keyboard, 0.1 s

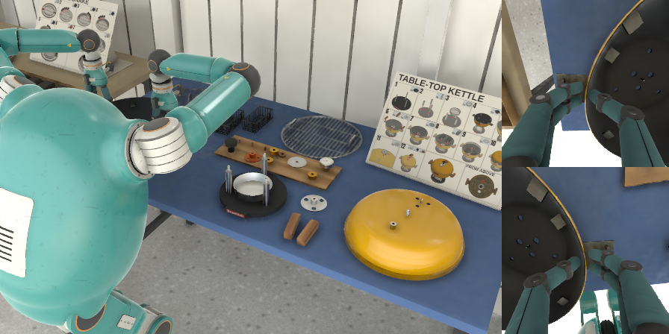R -265 874 1453, 0 100 -1, 82 -1 -58, 11, tips 0 -16 145, 12 13 147, -12 12 146. L -510 875 1622, 1 100 0, 82 0 -57, 7, tips 0 13 145, 12 -11 147, -12 -11 147. Base. Camera 987, 0 57 82, 100 1 0

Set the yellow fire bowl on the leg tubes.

R> x9 index 0 -1 0 middle 0 -1 0 L> x7 thumb 0 -1 0 index 0 1 0 middle 0 1 0
